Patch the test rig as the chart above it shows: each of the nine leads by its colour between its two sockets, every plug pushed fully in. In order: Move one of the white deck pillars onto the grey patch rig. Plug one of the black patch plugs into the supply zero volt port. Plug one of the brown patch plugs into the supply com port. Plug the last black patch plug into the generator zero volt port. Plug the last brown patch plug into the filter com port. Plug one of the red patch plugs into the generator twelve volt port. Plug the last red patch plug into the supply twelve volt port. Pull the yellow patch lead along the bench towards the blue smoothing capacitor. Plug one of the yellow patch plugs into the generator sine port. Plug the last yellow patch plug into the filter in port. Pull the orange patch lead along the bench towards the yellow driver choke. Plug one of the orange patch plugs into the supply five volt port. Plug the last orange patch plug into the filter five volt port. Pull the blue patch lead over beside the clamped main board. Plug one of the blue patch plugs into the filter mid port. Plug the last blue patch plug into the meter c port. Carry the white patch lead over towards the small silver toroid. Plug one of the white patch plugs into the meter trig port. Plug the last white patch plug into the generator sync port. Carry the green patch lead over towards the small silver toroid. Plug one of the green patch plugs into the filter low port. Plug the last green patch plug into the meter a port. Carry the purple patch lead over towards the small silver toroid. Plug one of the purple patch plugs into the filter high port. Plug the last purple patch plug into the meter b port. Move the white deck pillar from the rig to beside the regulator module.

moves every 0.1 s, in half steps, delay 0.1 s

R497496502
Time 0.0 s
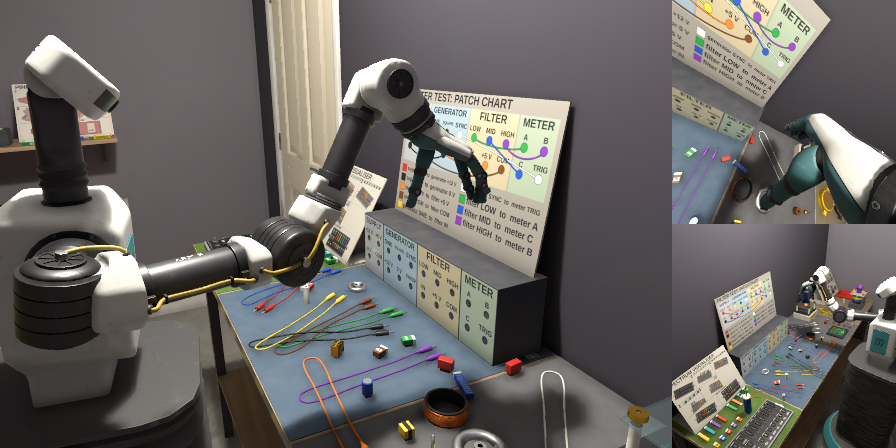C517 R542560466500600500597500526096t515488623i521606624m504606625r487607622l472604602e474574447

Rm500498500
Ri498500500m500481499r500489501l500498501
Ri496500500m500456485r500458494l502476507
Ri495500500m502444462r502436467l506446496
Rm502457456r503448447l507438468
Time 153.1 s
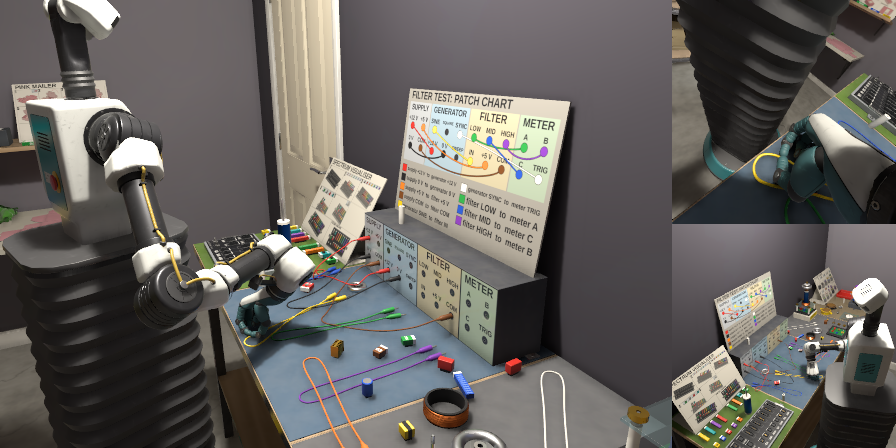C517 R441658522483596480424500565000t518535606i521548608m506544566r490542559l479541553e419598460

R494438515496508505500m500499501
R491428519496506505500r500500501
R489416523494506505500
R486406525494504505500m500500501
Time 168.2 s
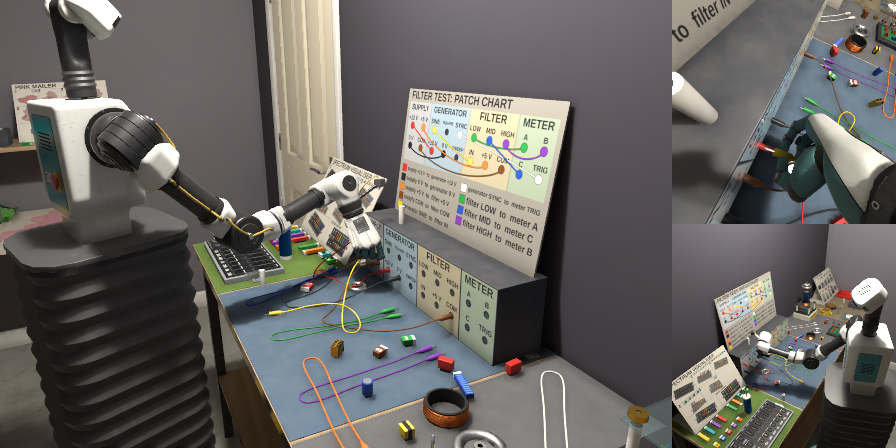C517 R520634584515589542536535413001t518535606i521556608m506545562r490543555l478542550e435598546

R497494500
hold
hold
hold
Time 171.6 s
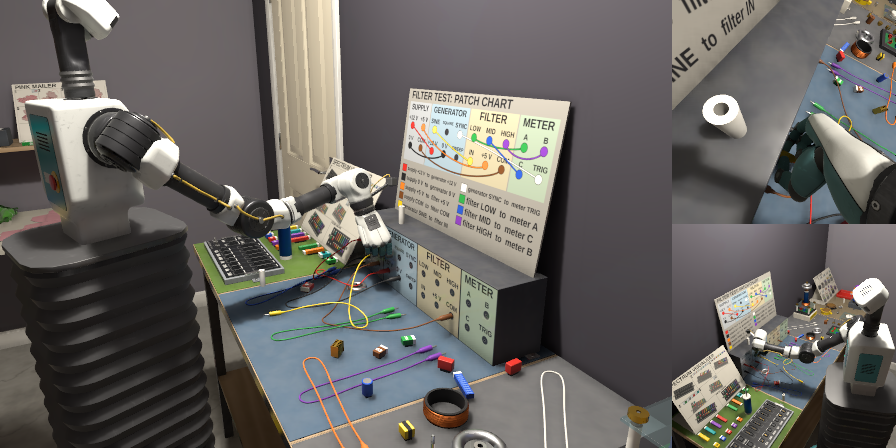C517 R527634586511591541536535413000t517536605i519556608m506545563r490543556l478542551e442590550

R514496509
R514496509
R513494508
hold
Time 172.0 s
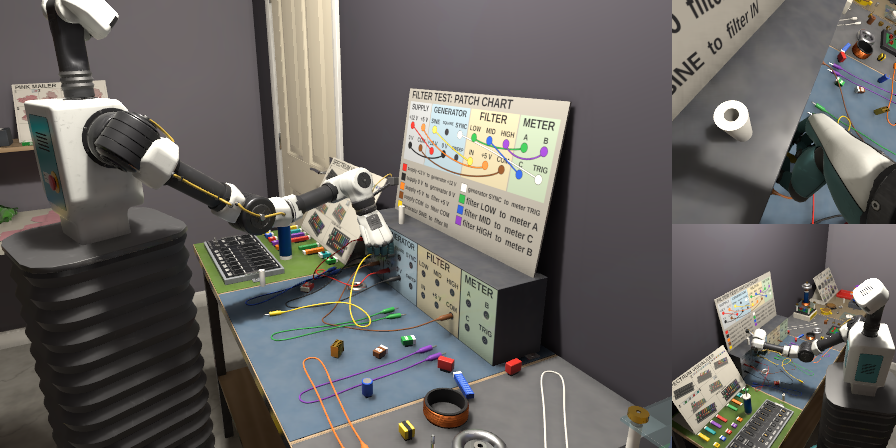C517 R528634586511591541536535414000t516536605i519556608m506545563r490543556l478542551e443589550

R513494510
hold
hold
R504496505t504515492i503484490
R497496500499500498500t502507497i502493496
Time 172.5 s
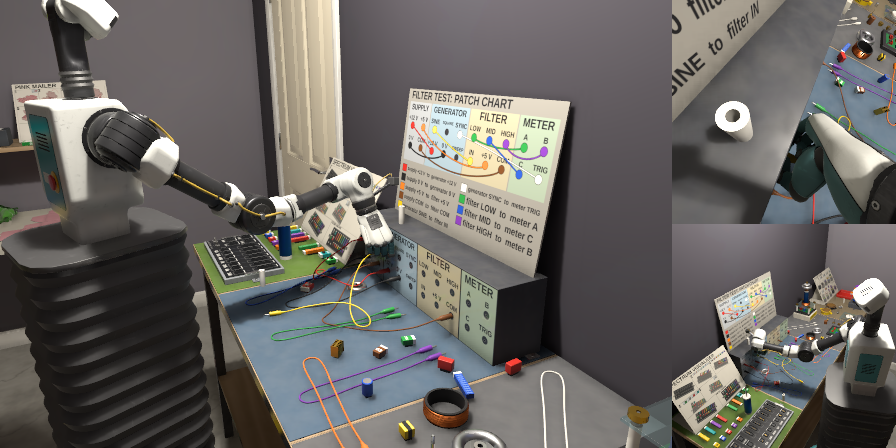C517 R528634586511591541536535413000t515536605i519556608m506545563r490543556l478542551e444588550

R496496501t500499500i500501500
Rt499497500i499502500
hold
R496494501t500499500
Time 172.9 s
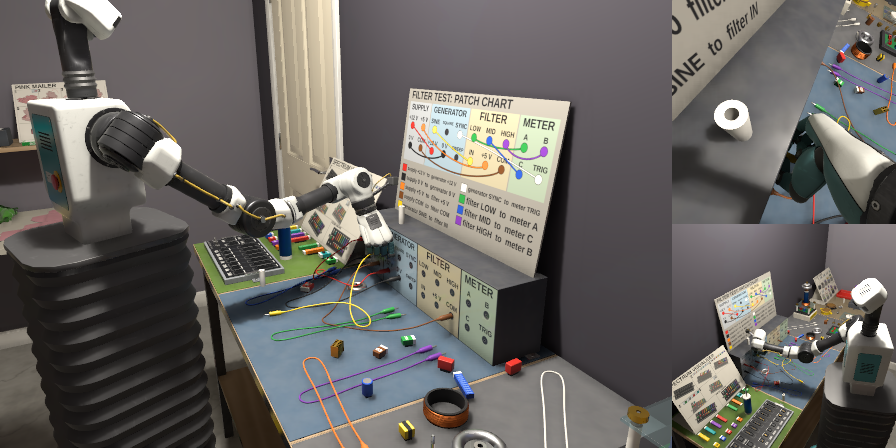C517 R528634587511591540536534413003t515534605i518559608m506545563r490543556l478542551e443590550

R493488498
R489480496500498500500t500502500
R477470492502488499500i500499499
R464462485504474499500
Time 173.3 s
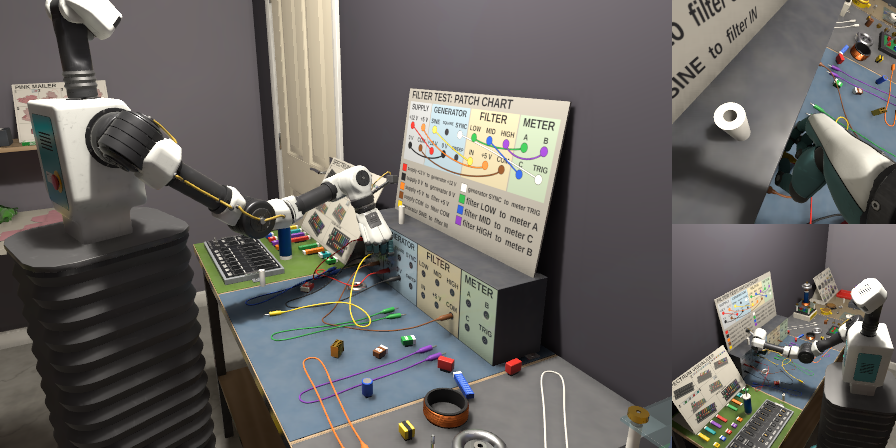C517 R527632586511591541537534414004t515534605i518560609m506545563r490543556l478542551e442590550

R455470479506458498500i500500499
R454482474506448495500t502500500m500499505r500500503l500500503
R457494475505442494500t502499500m500499506r500498506l501498505
R458496474506440491500t502499501i500501500m500500506r500499504l501498506
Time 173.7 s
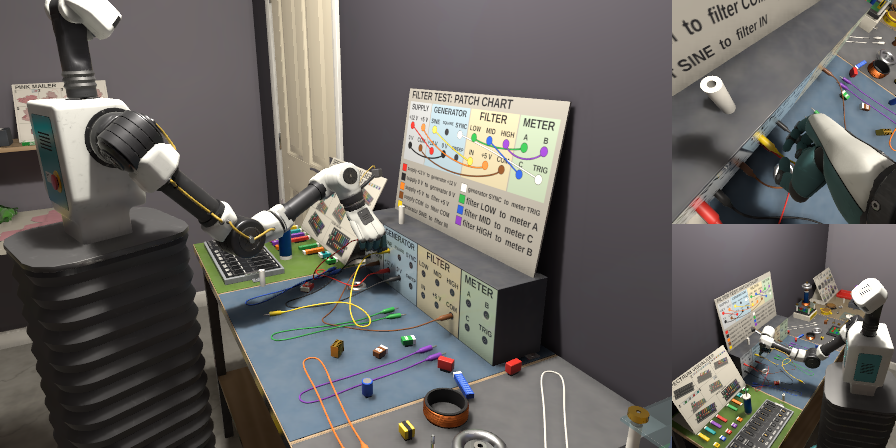C517 R518627582500589546561536430002t516535605i518559608m506545565r490543558l478542552e436600542

R461496477504440489500t501499501m500501504r500498506l500499503
R458498477505440486500m500500502l500500502
R461496477504440485500m500500502r500498503l500500502
R461496477504440485500m500500502r500500502
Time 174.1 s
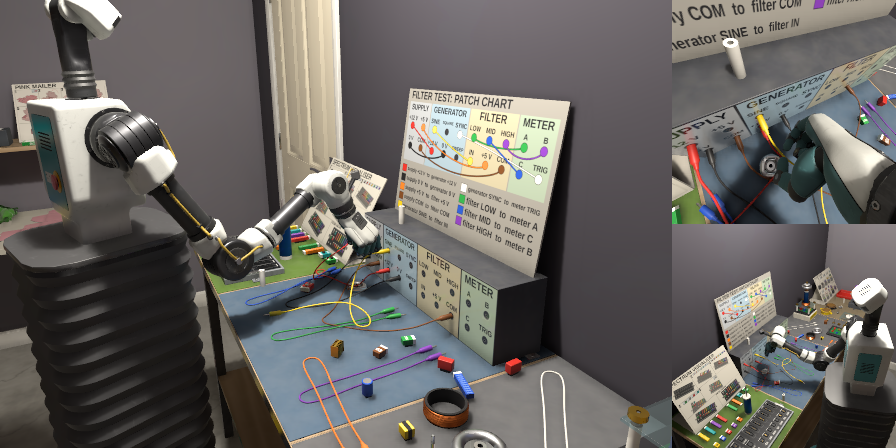C517 R510627577488588546587532462004t517534606i518560608m507545570r490541564l478540557e431608528

R462494479505440484500m500500502
R461496481506442485500m500500502r500500501
R461498481506442485500l501499501
R459502481506440488500m500500501
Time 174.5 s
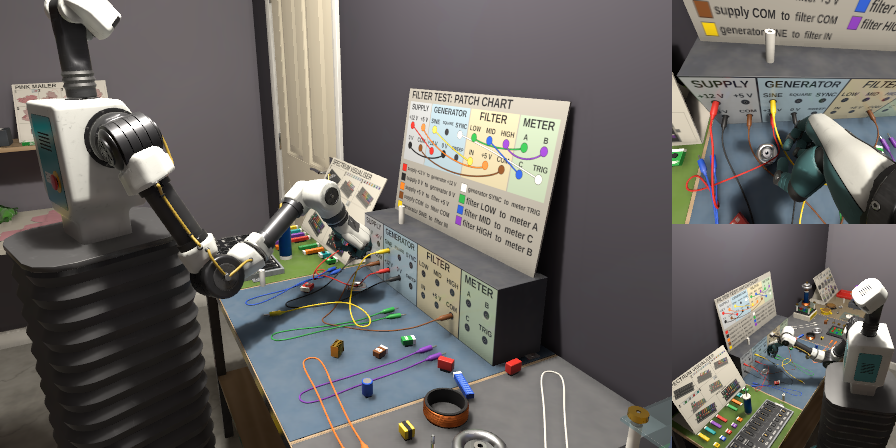C517 R503627573480588542598522501004t517534606i518560608m507545572r490540566l478540559e428612512

R457508479506440491500m500499501
R456512478505440494500
R452516476505440494500m500499501
R450520472502440493500
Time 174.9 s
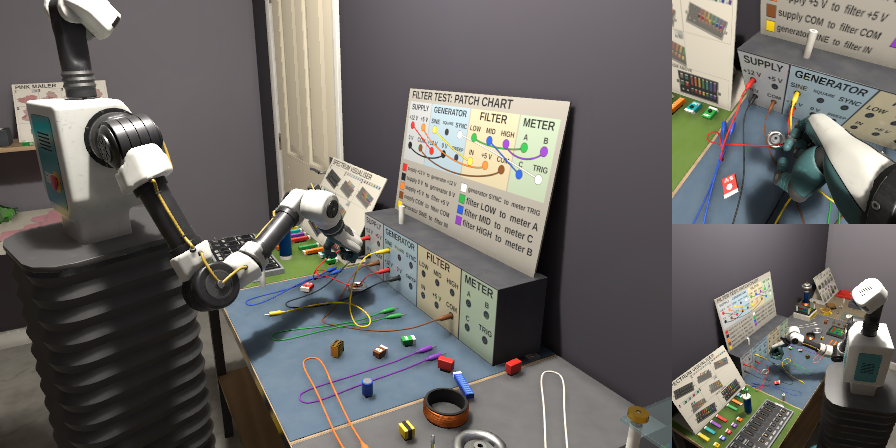C517 R494629568470589534590515541003t517534606i518560608m507544574r490540566l479539559e429610493

R449524471502440493500
R447526469501440492500
R445526469503440490500
R445528469502440489500
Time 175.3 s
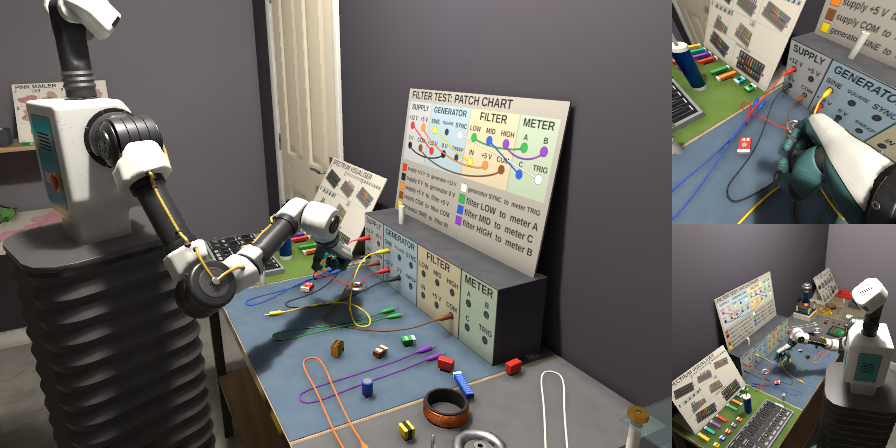C517 R483634562463590521566510574003t517534606i518560608m507543574r490540566l479539559e430604478

R446530468504440489500
R446530468506442488500
R449532468508444487500
R451534471510448487500
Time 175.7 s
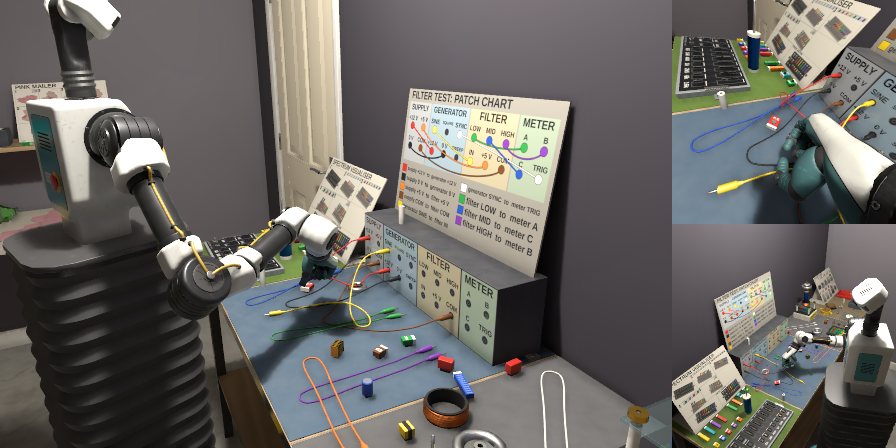C517 R473640554465593509532502595003t517534606i518560608m507543574r490540566l479539559e430598468

R462536479510458490500
R474534485507472492500
R486520495502486496500
R494508499
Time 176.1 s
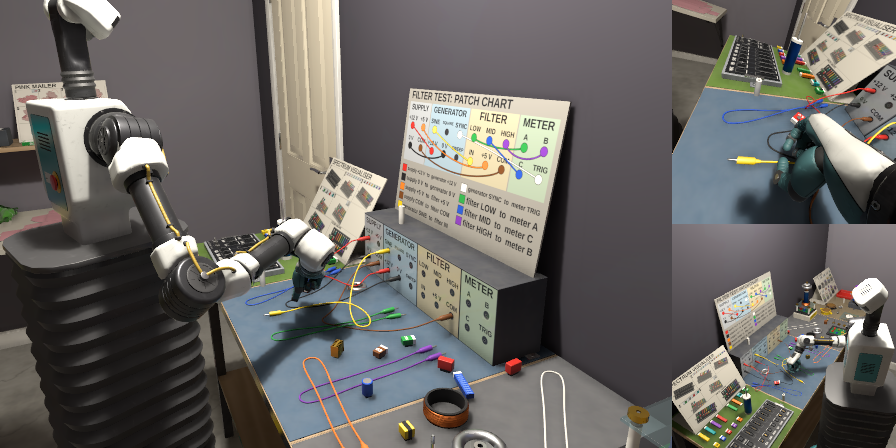C517 R466648550469595506507495600003t517534606i518560608m507543574r490540566l479539559e428597464

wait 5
R500498503
hold
hold
R500498503
hold
hold
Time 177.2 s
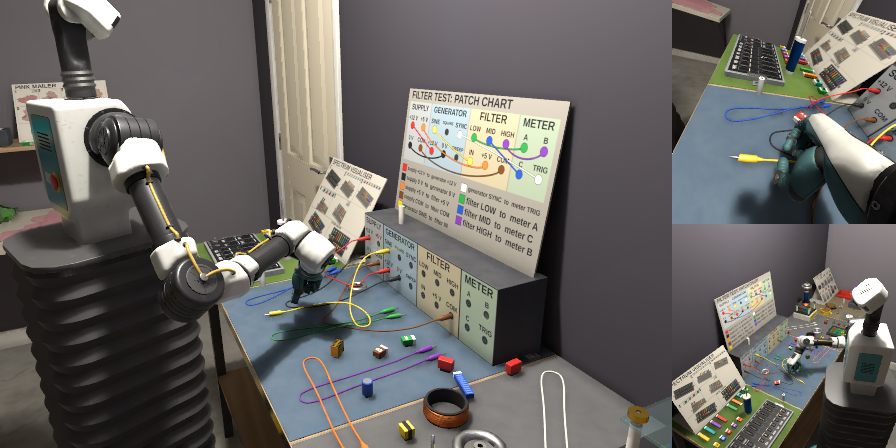C517 R466648550469595506506496600003t517534606i518560608m507543574r490540566l479539559e428598465

Rt500495500i499505500
hold
hold
hold
R496500501500496500500
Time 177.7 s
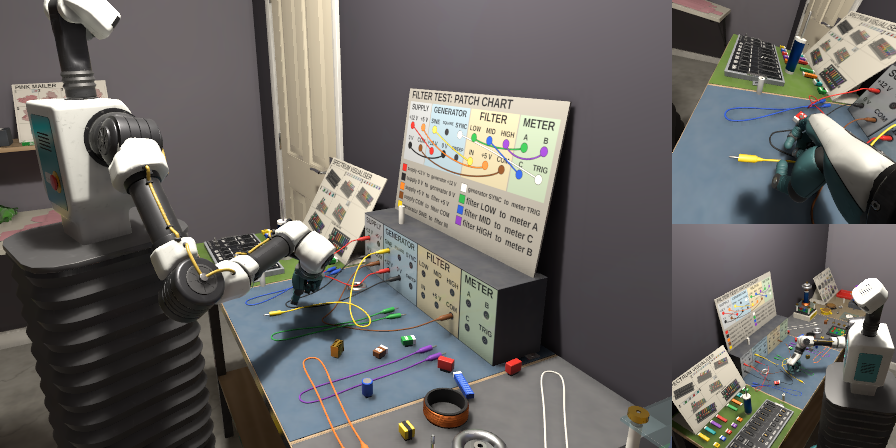C517 R466648550469595506506496600010t517530606i517565608m507543574r490540566l479539559e428598465

R486506501500488500500
R474512499497478500500
R463518500494470499500
R457522499494466499500
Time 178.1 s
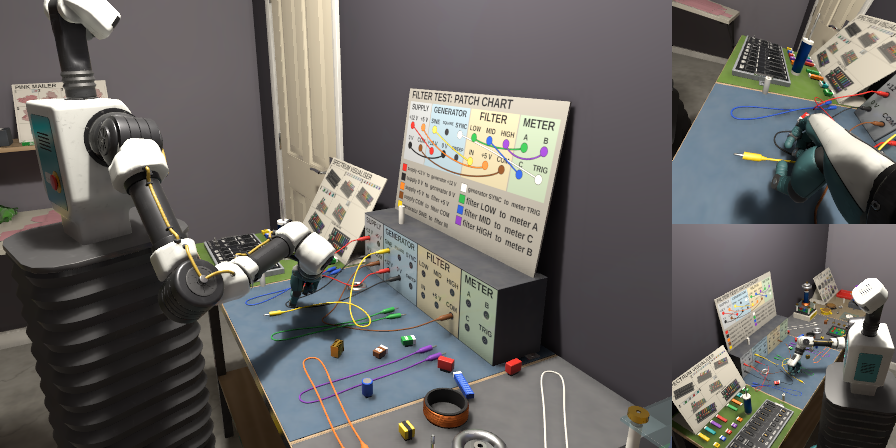C517 R464650550469595503498496600010t517529606i517565608m507543574r490540566l479539559e427600467

R457524499494464499500
R464524499496470501500
R474528499497484500500
R486528498
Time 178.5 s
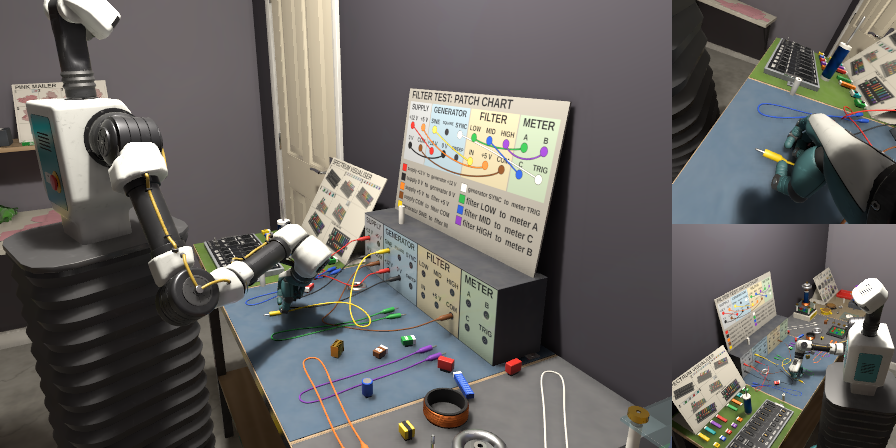C517 R456655549470595493475499597010t517529606i517565608m507543574r490540566l479539559e422606475

R493524498
R498516501
hold
hold
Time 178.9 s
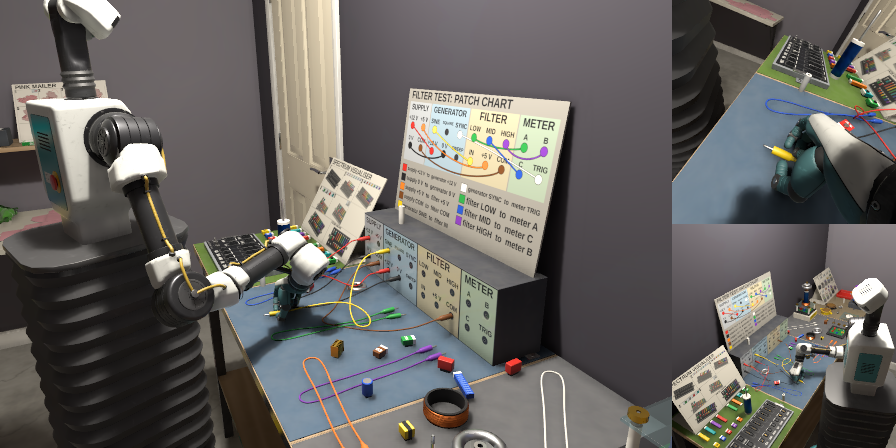C517 R454659548470595492473500596010t518529606i517565607m507543574r490540566l479539559e419608477

Rt500504501i501496501
hold
Ri501495501
Rt499503500i500495500
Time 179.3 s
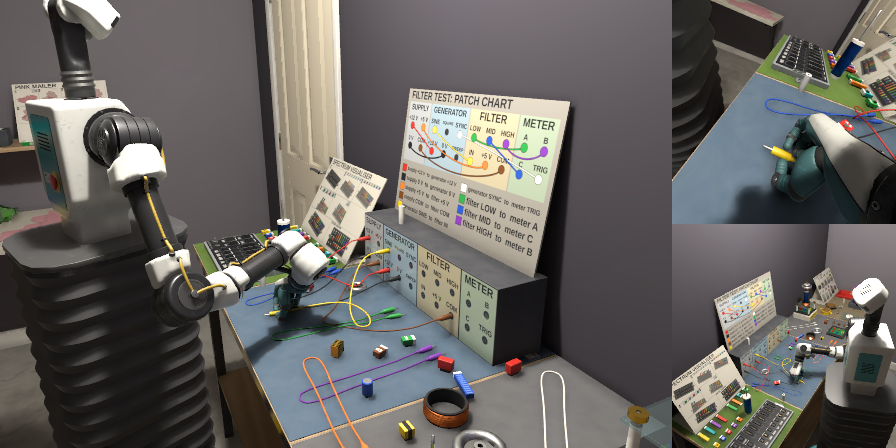C517 R454659549471595492473500596006t518532606i518562608m507543574r490540566l479539559e419608477

Ri500495500
Ri500495500
R497504500t499498500i499500500
Rt500500499i500499499m500500499r500500499
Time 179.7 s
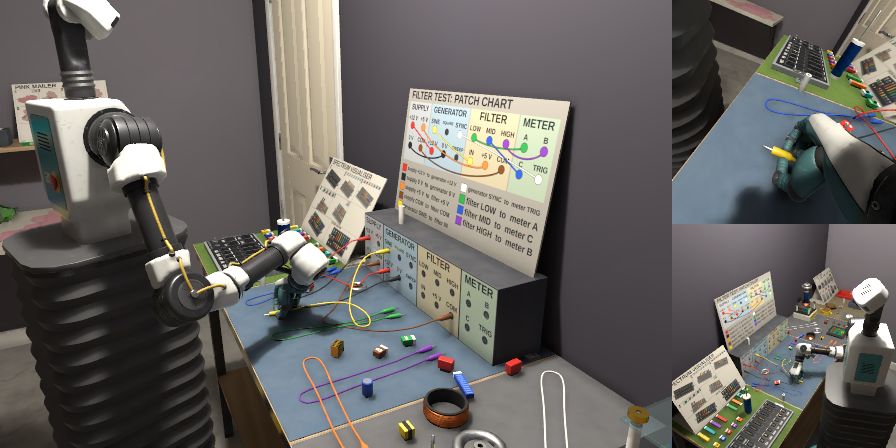C517 R454659549470595492473499596003t518533606i518558608m507543574r490540566l479539559e419608477

Rt500503498i501497498m500500497r500500497l500500498
Rt500505499i501496498
Rt500504499m500500497r500500497l501500497
Rt500504499i500495499m500500497r500500497
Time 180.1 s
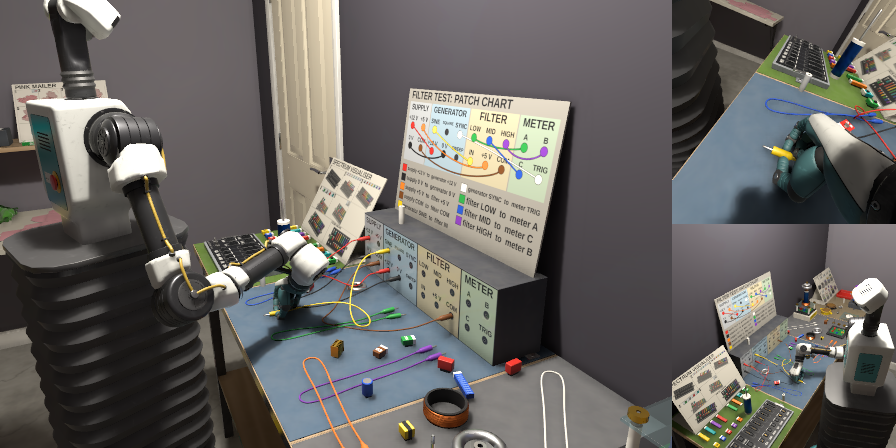C517 R454660548470595492473500596001t518535605i519557606m507543571r490540563l479539558e419609477

Rm500500497r500500497l501501498
Rm500500497r500500497l500500498
hold
Rt500504499m500500497r500500497l500500498
R498500501t501509496i502491496r500501498l500501498
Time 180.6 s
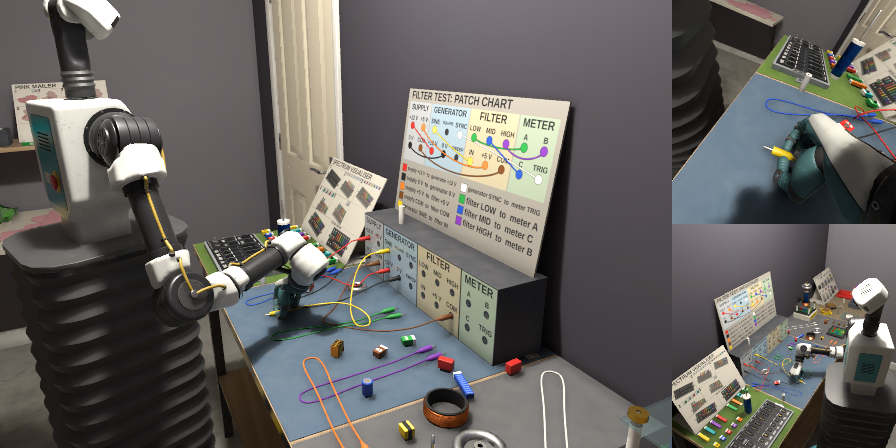C517 R454660549470595492473499596000t518535605i519557607m507543567r490540560l479539555e419608477

R498492501500500500500t502515492i503485491m500501498
R498484501t502517491i504483490m500501498r499501499l500501499
R498474501i503484491r499501499l500501499
R506466501498508501500t501513494i502488494m500501498r500501498l500501498
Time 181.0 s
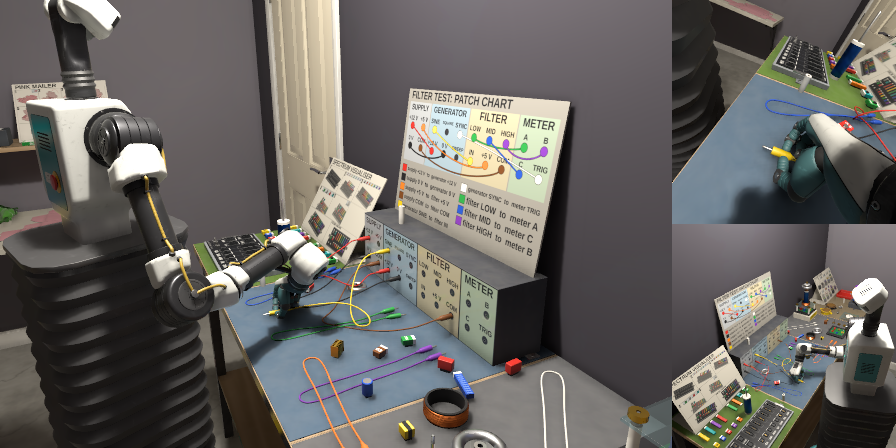C517 R454658548470595492473499596000t518535605i519556607m507544565r490541558l479540553e419608476

R520456500492522503500t501508496i502492496m500501498r500501498
R534452499488536504500r500501499
R546456498485550504500t501509496i501492496r499502499
R552462499485558506500
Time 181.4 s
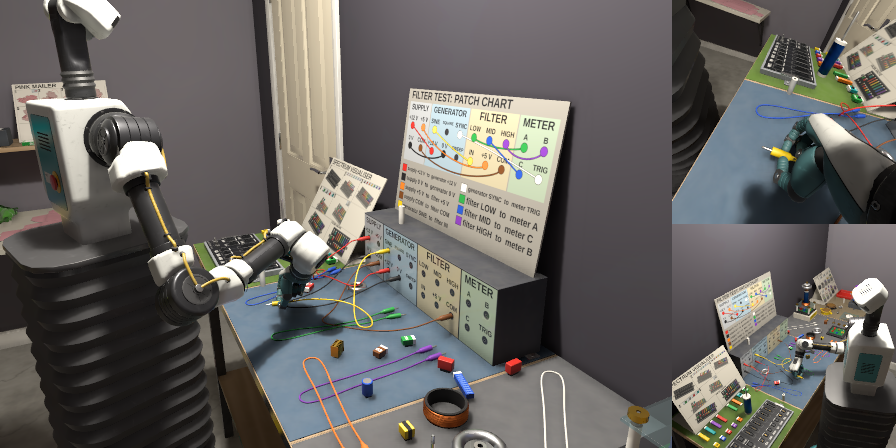C517 R458651548468594492486503599001t518535606i520556608m507545562r490542556l478541551e424604471

R557464503488562507500
R559466506489562506500
R562466506491564504500
R565464507494564505500t502511494i502490494
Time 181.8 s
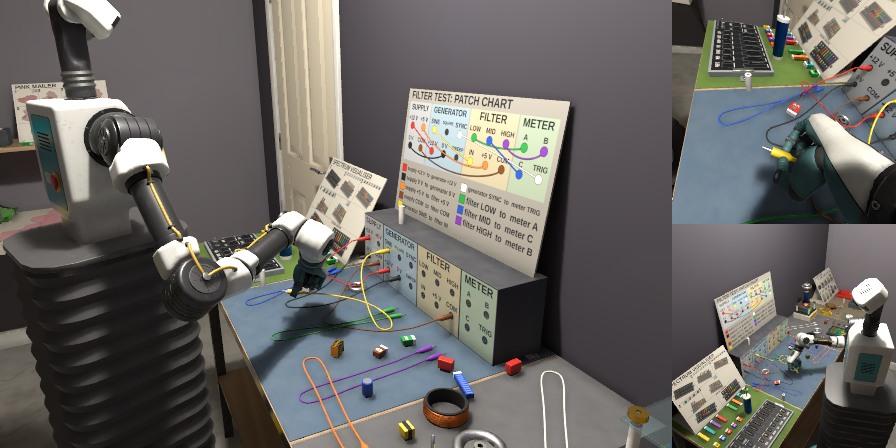C517 R469644548462592498526513596001t518535606i519556608m507545562r490543556l478542551e429598466

R565462507496564505500t502510495i502491495
R568462507498564504500t501509495i501492495
R570460508497564502500t501511494i502491494
R572462506496564501500t501513493i502489493
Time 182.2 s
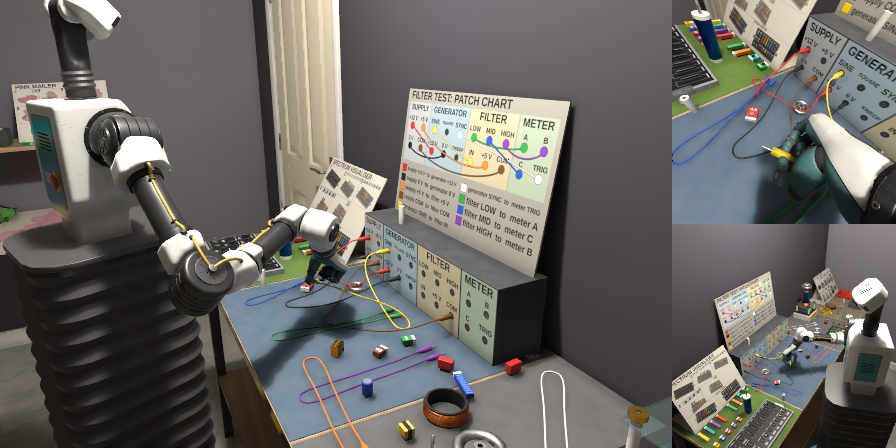C517 R482637550461591512564518575001t518535606i519556608m507545562r490543556l478542551e433594464

R571464505496562501500t501511495i502491495
R567470500496564501500t502513493i501489493
R566474496494564502500t503515491i498487492
R561484492495564504500t503517490i501485491
